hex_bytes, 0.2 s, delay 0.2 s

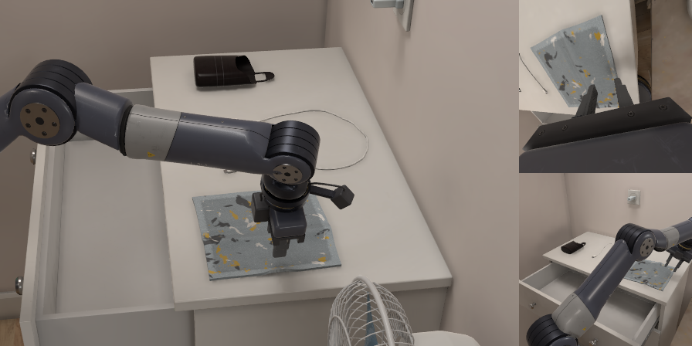R 46 876 1037, -5 95 31, 18 32 -93, 34. Camera 1897, 1 59 81, 100 -2 0

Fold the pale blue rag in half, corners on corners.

7FD7A376F6BB7E67FEB04
